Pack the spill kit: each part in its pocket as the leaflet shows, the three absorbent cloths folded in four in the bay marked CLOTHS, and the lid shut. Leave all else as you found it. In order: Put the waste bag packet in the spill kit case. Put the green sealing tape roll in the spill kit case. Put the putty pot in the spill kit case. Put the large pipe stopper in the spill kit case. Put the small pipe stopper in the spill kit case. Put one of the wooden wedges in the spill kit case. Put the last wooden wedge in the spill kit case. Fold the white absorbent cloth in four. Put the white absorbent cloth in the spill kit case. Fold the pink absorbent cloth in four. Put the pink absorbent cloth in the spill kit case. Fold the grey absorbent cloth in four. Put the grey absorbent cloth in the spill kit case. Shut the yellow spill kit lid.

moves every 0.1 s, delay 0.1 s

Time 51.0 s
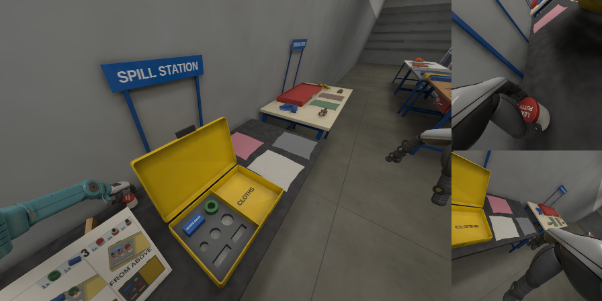C537 R598557305500600500517500599096t515488623i521606624m504606625e633549234 L381657361500600501483501401047t515485624i522422625m504423626e383573277

L503451493
L505449490
L506449488
L507450485499500499500
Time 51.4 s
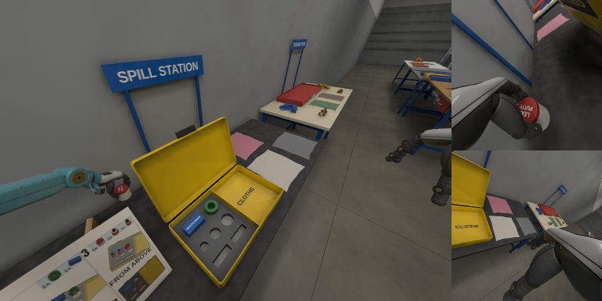C537 R598557305500600500517500599096t515488623i521606624m504606625e633549234 L382636358500600501483501401047t515485624i522422625m504423626e374559271

L508451483
L509452481
L510453479
L510453479500499500500
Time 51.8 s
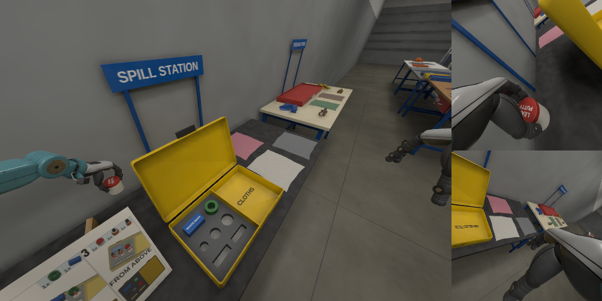C537 R598557305500600500517500599096t515488623i521606624m504606625e633549234 L386616350500600500483500401047t515485624i522422625m504423626e369546261

L510454478
L511454479
L512454479499500499500e498485478
L516455480
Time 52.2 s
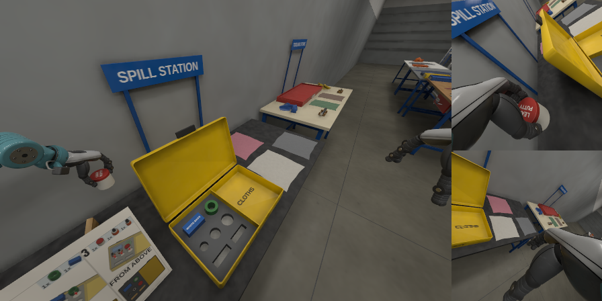C537 R598557305500600500517500599096t515488623i521606624m504606625e633549234 L390596341499600501484501401047t515485624i522423625m504423626e366536250

L521456482499499499500t500483497
L527459484
L533461487
L538466490500499500500
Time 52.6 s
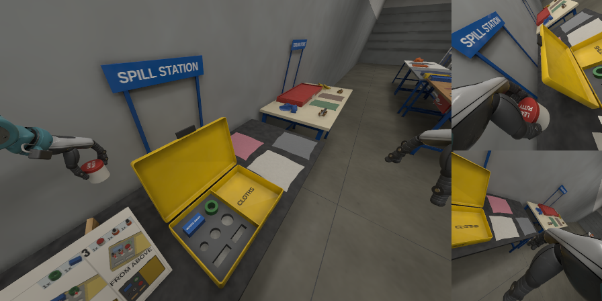C537 R598558305500600500517500599096t515488623i521606624m504606625e633550234 L400579334500600500486500401047t515485624i522422625m504423626e366532244

L542473492500498500500
L547485496499498499500
L549497501499498499500
L547512506500498500500
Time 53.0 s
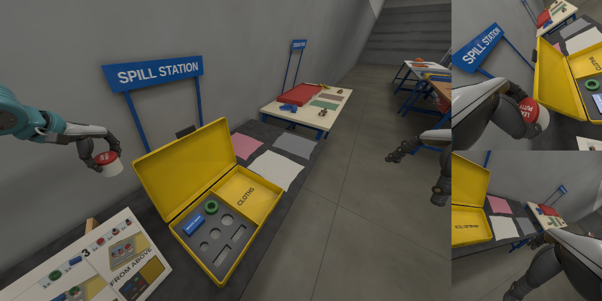C537 R598558305500600500517500599096t515488623i521606624m504606625e633550234 L418570331500600500489500401047t515485624i522422625m504423626e367536252

L543523509500498500500
L541530511500498500500
L539532511500498500500e521527539
L538532511500498500500e524526536
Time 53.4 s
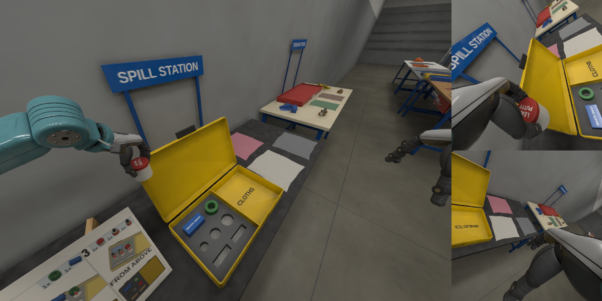C537 R598558305500600500517500599096t515488623i521606624m504606625e633550234 L437580335500600500492500400047t515485624i522422625m504423626e373548271

L538532512500498500500e527526534
L539532511500498500500
L538532511
L538532511501498500500
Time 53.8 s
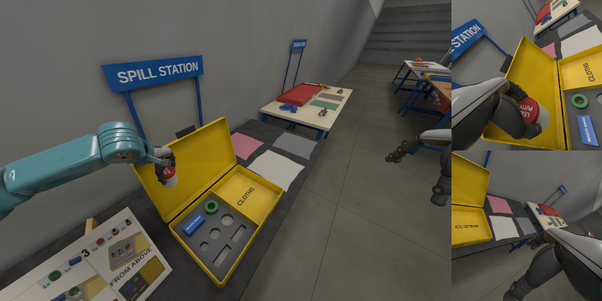C537 R598558305500600500517500599096t515488623i521606624m504606625e633550234 L453594340500600499495499400047t515485624i522422625m504423626e384560286

L538532510501497500500
L539532508500497500500
L539533506500497499500
L539533503500496499500
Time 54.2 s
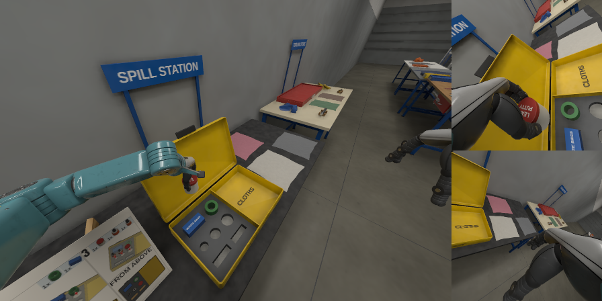C537 R598558305500600500517500599096t515488623i521606624m504606625e633550234 L470608344500600499499499400047t515485624i522422625m504423626e399571295

L539532500501495500500
L539532496501494500500e539519508
L539532493500493500500
L536534492500493500500
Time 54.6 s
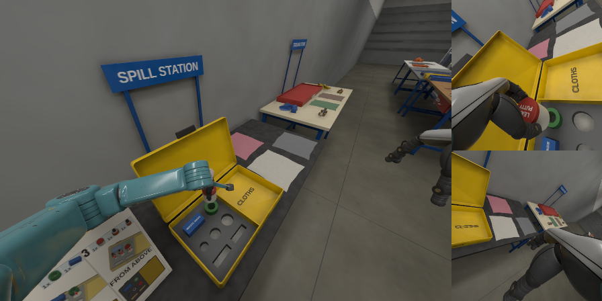C537 R598558305500600500517500599096t515488623i521606624m504606625e633549234 L486622343500600500507500400047t515485624i522422625m504423626e415581299

L533537492500494500500
L527542493501495500500
L521544494501496500500
L512539496e515513491
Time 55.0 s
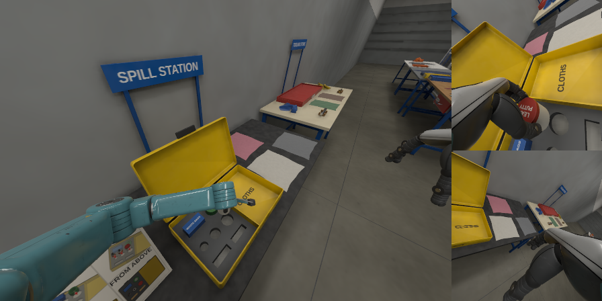C537 R598558305500600500517500599096t515488623i521606624m504606625e633550234 L499639340500600500516500401047t515485624i522422625m504423626e431589298

L505532498500499499500e508508494
L501522500
L500513500
L500506500
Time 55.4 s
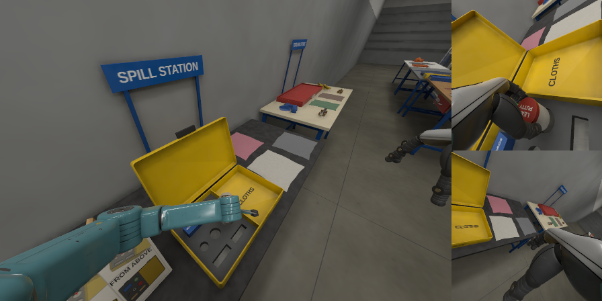C537 R598558305500600500517500599096t515488623i521606624m504606625e633550234 L502651340500600500518500402047t515485624i522422625m504423626e436594295

hold
hold
hold
L500501500
L501503500
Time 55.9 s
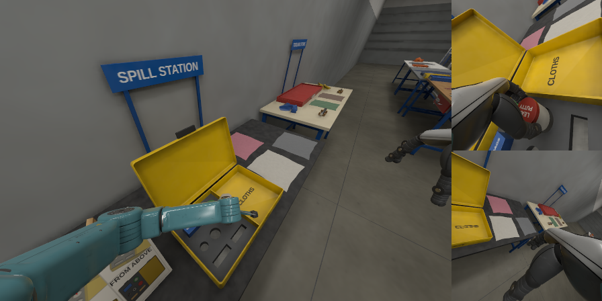C537 R598558305500600500517500599096t515488623i521606624m504606625e633549234 L502652340500600500518500402047t515485624i522422625m504423626e436594294

L501505500
L500505500
L500505500
L500505500
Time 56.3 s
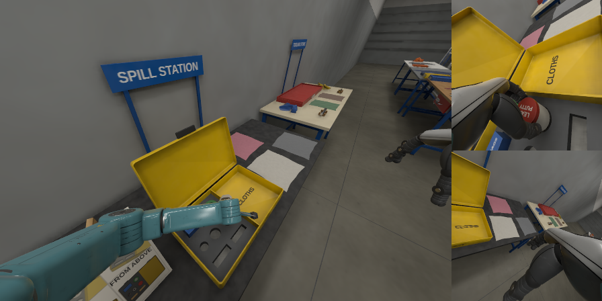C537 R598558305500600500517500599096t515488623i521606624m504606625e633550234 L502655340500600500518500402047t515485624i522422625m504423626e437595294

L500505500
L500505500
L500505500
L500506500
